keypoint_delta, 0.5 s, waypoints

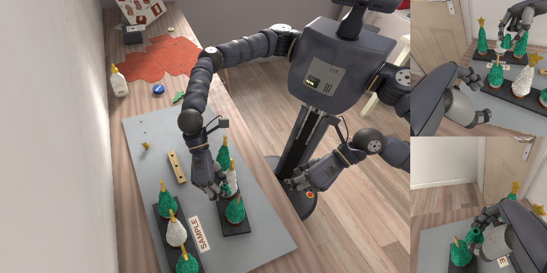R 63 644 357, 56 82 -12, -22 0 -98, 24, tips 15 25 125, 24 62 125, 6 65 125, -10 41 64, -21 40 58. L 280 644 399, -44 85 31, 61 3 79, 43, tips 15 -18 124, 24 -75 125, 6 -76 125, -9 -40 66, -22 -39 59. Base. Camera 883, 1 75 66, 100 -1 0

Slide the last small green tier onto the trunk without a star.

R518492476498501507505501515t500503499i499499500m500500499r500500500l500500500 L500499500503501504497500497t500500500i500500500m500500500r500500500l500500499 B500500500
